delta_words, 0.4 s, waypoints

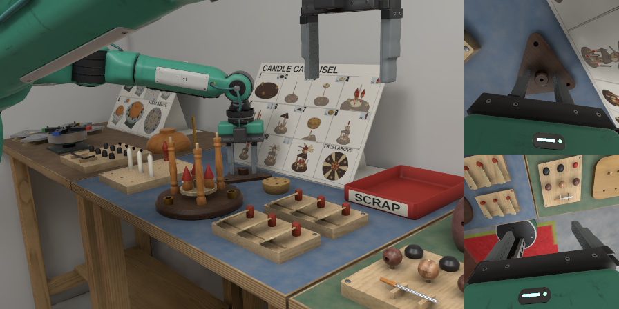R 144 59 638, 0 100 0, 62 0 -78, 110. L 9 340 1197, 0 100 0, 99 0 -11, 45. Base. Camera 362, -1 24 97, 100 6 0

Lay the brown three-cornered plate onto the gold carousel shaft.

R right 0 L right 1 down 1 away 1 tipaway 0 close 40 B500500500
